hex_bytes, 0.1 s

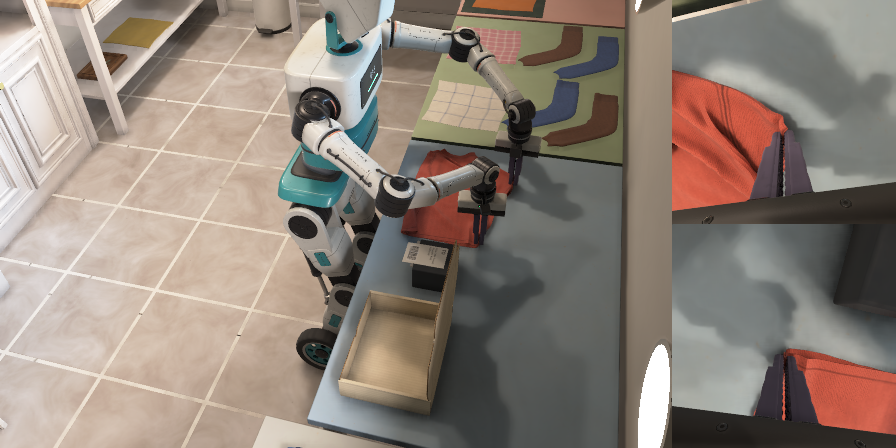R 319 1432 1395, 2 100 0, -97 2 23, 4. L 462 1421 1635, 2 100 0, 93 -2 -37, 4. Base. Camera 1452, -5 69 72, 100 7 0

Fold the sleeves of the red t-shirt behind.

8008067EA80C80C7FEF468017E87CA7EB7F9801F5C800800800
